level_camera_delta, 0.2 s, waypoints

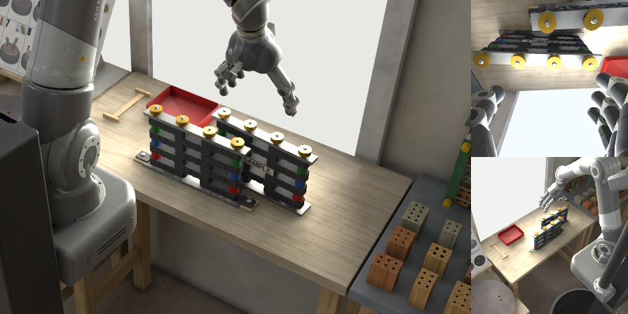R 104 883 1300, 16 96 23, -80 -1 60, 133, tips 0 -80 176, 30 77 178, 0 76 179, -30 76 178. Base. Camera 1975, 4 63 77, 100 -6 0

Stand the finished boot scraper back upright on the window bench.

R502501497498515500484t500507500i500489500m500489500r500489500 B500500500
